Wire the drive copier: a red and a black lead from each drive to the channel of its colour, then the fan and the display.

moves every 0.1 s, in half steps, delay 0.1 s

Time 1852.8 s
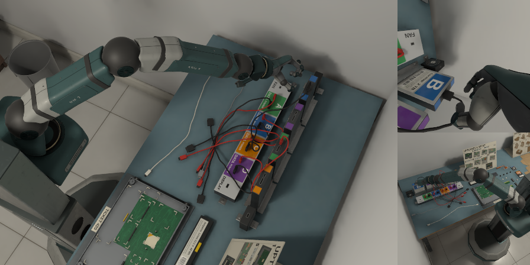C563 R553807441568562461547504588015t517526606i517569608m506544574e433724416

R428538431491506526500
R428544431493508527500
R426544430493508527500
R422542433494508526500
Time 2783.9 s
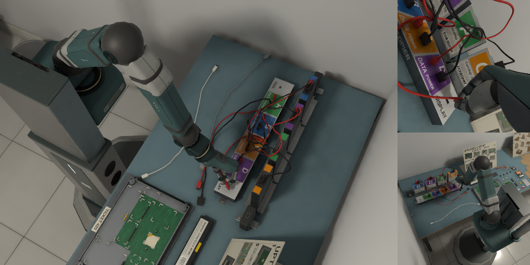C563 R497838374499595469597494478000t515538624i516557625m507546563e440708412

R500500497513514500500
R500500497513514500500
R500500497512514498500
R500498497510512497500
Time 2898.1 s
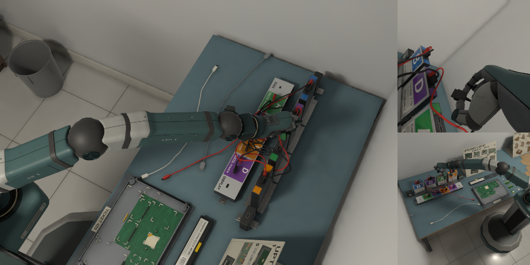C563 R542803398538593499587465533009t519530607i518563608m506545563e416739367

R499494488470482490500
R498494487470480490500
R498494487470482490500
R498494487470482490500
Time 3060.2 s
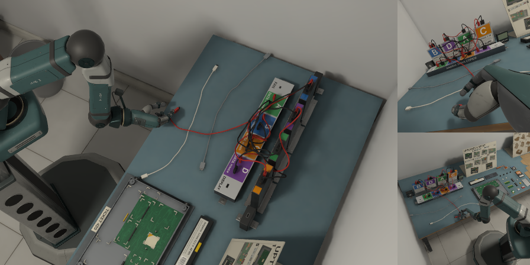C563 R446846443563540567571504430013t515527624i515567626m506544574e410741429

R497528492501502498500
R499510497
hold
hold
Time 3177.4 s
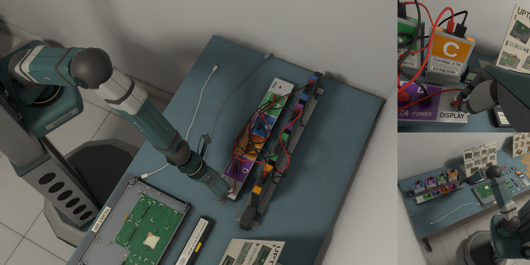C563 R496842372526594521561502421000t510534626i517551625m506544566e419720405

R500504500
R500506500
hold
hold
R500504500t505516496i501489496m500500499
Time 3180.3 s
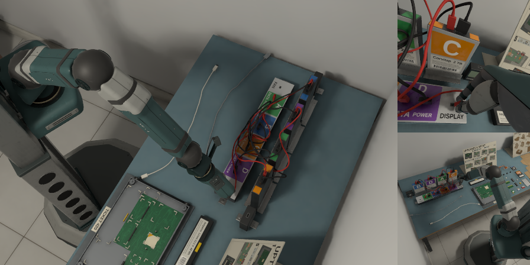C563 R497842371511595529559518421000t508534626i517549625m506544565e420722404

hold
R500498500
hold
R500498500
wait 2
R500502500
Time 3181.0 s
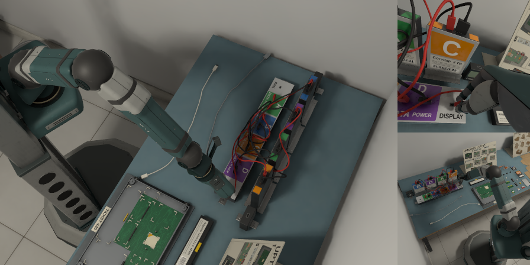C563 R497842371511595529559517421000t508534626i517549625m506544565e420722404

hold
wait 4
R500502500
R500504500
R500504500
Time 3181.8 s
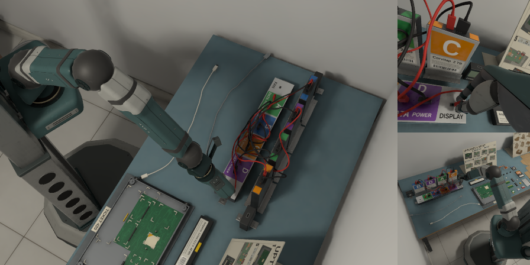C563 R497842371511595529559517421000t508534626i517549625m506544565e420722404

R500504500t507516497i501493498m500500501
Rt507517496i501492497
Rt508518495i502491496m500500499
Rt507519495i502488496
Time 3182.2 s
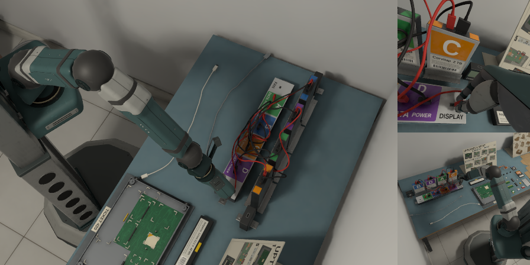C563 R497842371511595529559517421000t508535626i517550625m506544565e420722404

Rt508520494i503486494m500501498
R500506500t508521494
hold
Rm500500499
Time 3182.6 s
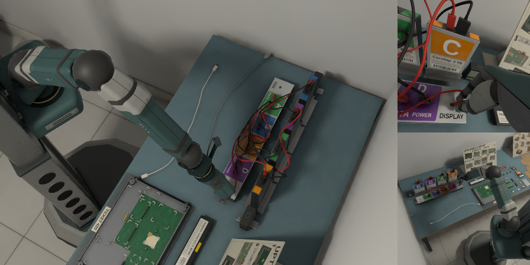C563 R497842371511595529559517421000t509535626i517549625m506545563e420722404

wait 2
R500502500
R500498500
hold
Rt508519495i502487495
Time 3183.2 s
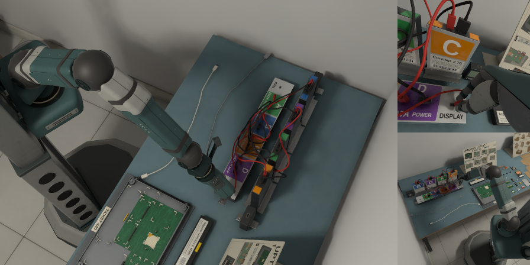C563 R497842371511595529559518421000t509535626i517550625m506545563e420722404

R500498500t507515497i501491497
Rt507513497i501492497m500499501
Rm500499502
Rm500499503
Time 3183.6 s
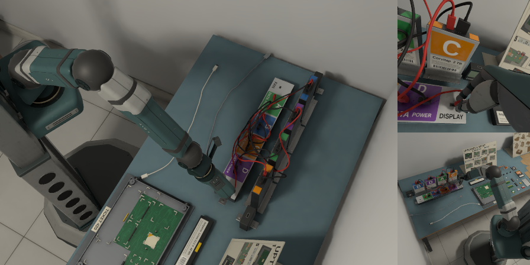C563 R497842371511595529559517421000t509535626i518550625m506545563e420722404

hold
hold
R499500502497496501500
R500500504496492503500
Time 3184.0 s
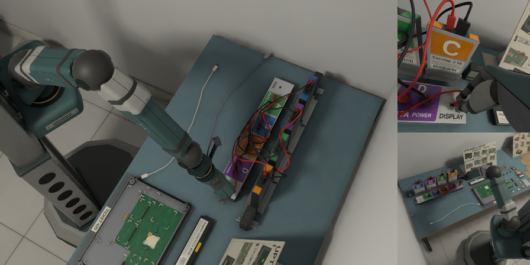C563 R497842371510595529560517422000t509535626i518549625m506544565e420722404

R503500504496490505500
R504500502497490505500
R502500501498494504500
hold
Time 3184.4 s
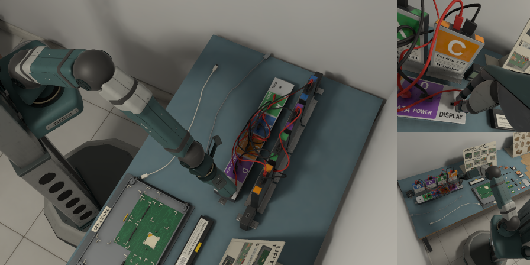C563 R497842372506596527564517426000t509535626i518549625m506544565e420722405

hold
hold
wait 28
R500498500
hold
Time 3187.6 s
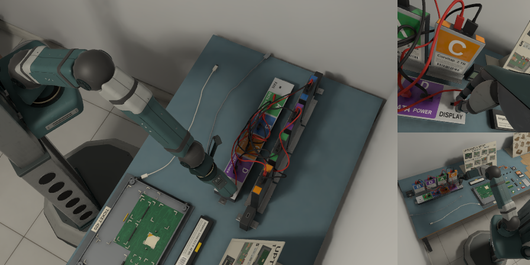C563 R497842372506596527564517426000t509534626i518549625m506544565e420722405

R500498500
hold
hold
R498502499
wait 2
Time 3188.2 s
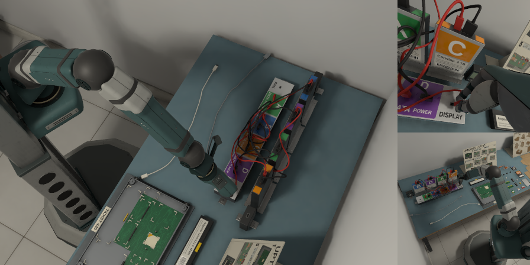C563 R497842372506596527564517426000t509535626i518549625m506544565e420722404

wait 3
R502502501
R502504501
R499504502
Rt507516496i501491497
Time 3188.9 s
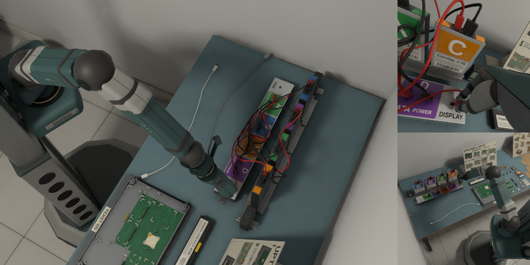C563 R497842372506596527565517426000t509534626i518549625m506544565e420722404

R500504500t507517496i501490496m500500499
Rt507518495i501489495
Rt507519495i501487495m500501498
Rt508521494i502485494
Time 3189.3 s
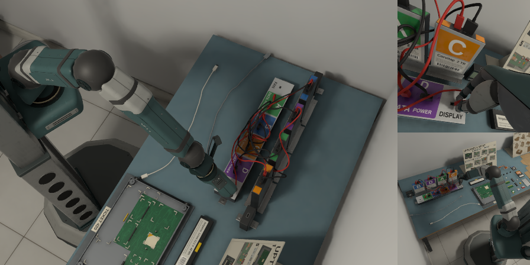C563 R497842372506596527565517426000t509535626i517550625m506544564e420722404

R500506500
Rt508521494m500500499
hold
hold
R499502502
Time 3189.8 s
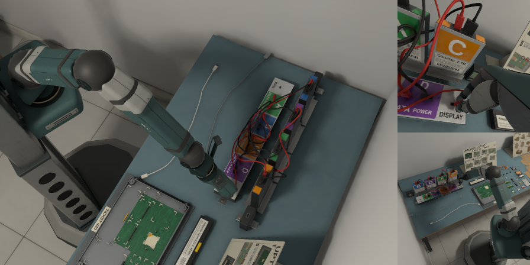C563 R497842372506596527565517426000t508535626i517549625m506545563e420722404

R497498501
hold
R500498500t508517496i502490496
Rt508514497i501493497m500500501
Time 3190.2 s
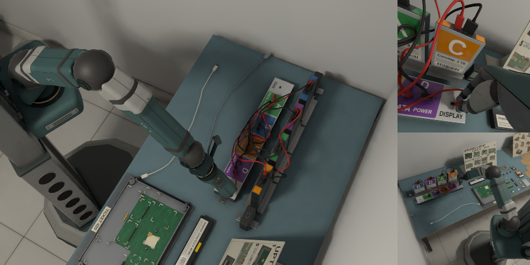C563 R497842372506596527564517426000t508535626i517549625m506545563e420722405

hold
Rm500499502
Rm500499502
hold
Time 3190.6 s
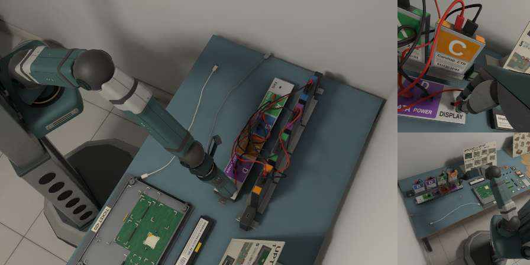C563 R497842372506596527565517426000t508534626i517549625m506544564e420722405

R500500500499498497500
R502500501497498496500
R501498503498498495500
R499500502497500496500
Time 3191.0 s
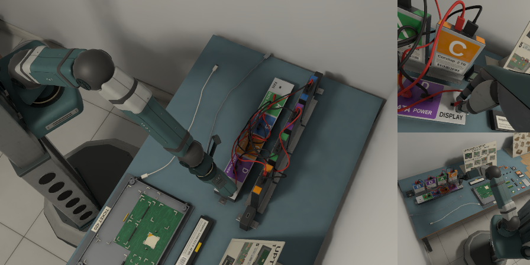C563 R498842372508596526566515426000t508534626i517549625m506544565e420722405

R497500501497500496500
hold
R500500500500500500500
hold
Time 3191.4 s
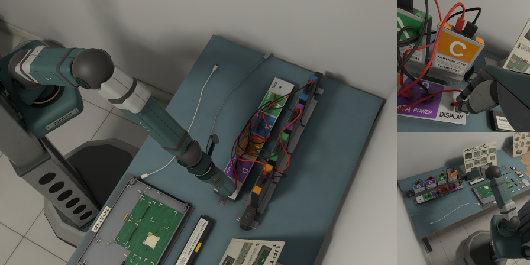C563 R497842372509596525566513426000t508534626i517549625m506544565e420721405

hold
R500498500
hold
R500498500
hold
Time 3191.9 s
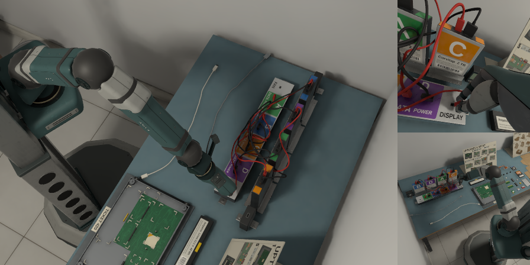C563 R497841372509596525566513426000t508534626i517549625m506544565e420721405

hold
R500502500
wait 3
R500500500
R500502500
R500504500
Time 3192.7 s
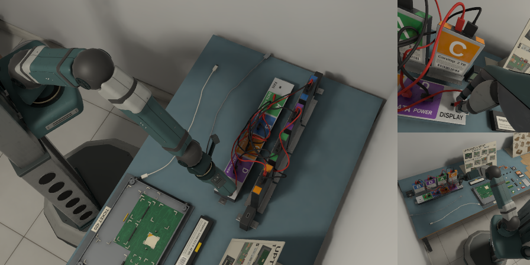C563 R497842372509596525566513426000t508534626i517549625m506544565e420722405

R500504500
Ri501492497m500500501
Rt508517496i502491497
Rt508518495i502490496m500501499
Rt508519495i502489496m500501498
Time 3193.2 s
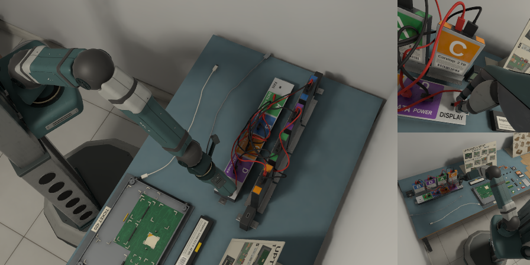C563 R497842372509596525566513426000t508534626i518549625m506544566e420722405

R500504500t508521494i502487494
R500506500i502485494
Rm500500499
Ri498487494
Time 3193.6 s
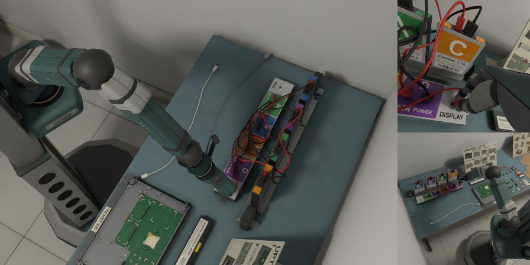C563 R497842372509596525566513426000t508536625i519549625m506545564e420722405

hold
hold
hold
R500504500
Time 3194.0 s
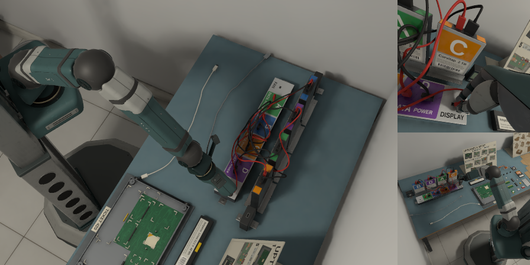C563 R497843372509596525566513426000t507535626i518547624m506545563e420722405

R500506500
hold
hold
R498502499
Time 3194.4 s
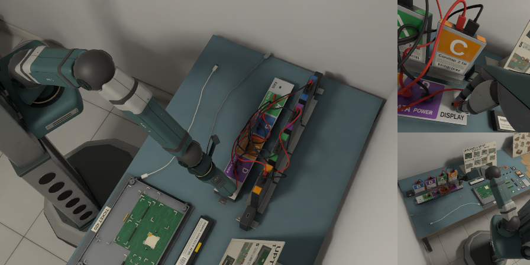C563 R498843372509596525566513426000t507535626i518547624m506545563e420722405

R498498499
R498494499
R498492499
Rt509517496i501491497
Rt509514497i500495498
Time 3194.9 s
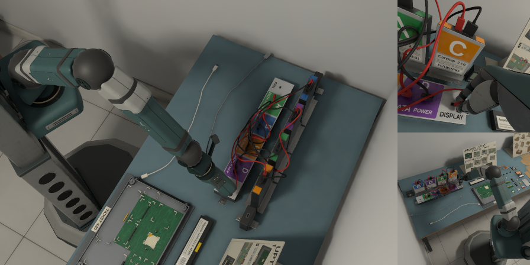C563 R497842372509596525566513426000t507535625i518547624m506545563e420721405

Ri500494498m500499502
hold
Rm500499502
hold
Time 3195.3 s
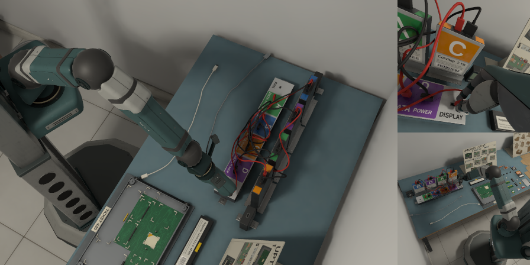C563 R497842372509596525566513426000t509535626i517550625m506544565e420721405

hold
R499498497
R497498496501502498500
R497500496501504498500
hold
